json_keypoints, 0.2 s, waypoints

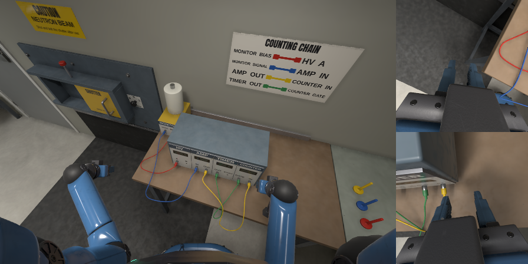R 380 -300 127, 42 -9 -90, -22 -98 0, 45. L 477 426 105, 51 0 -86, -1 -100 0, 26. Base. Head 0 52. Camera 96 -14 876, 62 1 -79, 0 -100 -1
{"right": {"points": [329.8, -289.1, 235.1, 387.4, -268.2, 126.8, 373.0, -331.9, 126.6]}, "left": {"points": [416.5, 426.5, 208.5, 477.0, 403.2, 105.0, 477.2, 448.7, 104.9]}, "base": [0.0, 0.0, 0.000], "head": [-0.001, 0.909]}

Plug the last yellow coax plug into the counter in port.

{"right": {"points": [323.9, -331.2, 262.9, 380.9, -295.6, 153.8, 364.9, -384.1, 153.7]}, "left": {"points": [418.3, 426.3, 208.6, 478.5, 403.1, 104.9, 478.6, 448.7, 104.8]}, "base": [0.4, -0.1, -0.001], "head": [0.005, 0.924]}
